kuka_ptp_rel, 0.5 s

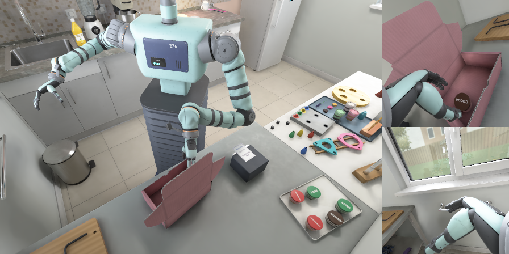R joints -49 50 37 125 77 -35 76, 291 -496 238, 63 53 -57, 61 -79 -6, 81, tips 13 -10 103, 18 89 104, 3 90 105. L joints 14 29 -37 128 41 -126 125, 378 161 123, 11 -17 -98, -84 -54 0, 57, tips 13 -4 105, 18 -74 105, 3 -74 105. Torso joints 379. Base. Camera 797 287 775, -68 -17 -71, -24 97 0

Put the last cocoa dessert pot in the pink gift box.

R: PTP_REL {A1 0.12, A2 0.06, A3 -0.02, A4 0.03, A5 -0.16, A6 -0.15, A7 0.27}
L: PTP_REL {A1 -15.05, A2 5.68, A3 1.94, A4 7.39, A5 -12.10, A6 4.83, A7 14.59}
L: GRIP(63.8)
L: SET_thumb({thumb_x 0.0, thumb_y 1.0, thumb_z 0.0})
L: SET_index({index_x 0.0, index_y -2.0, index_z 0.0})
L: SET_middle({middle_x 0.0, middle_y -1.0, middle_z 0.0})
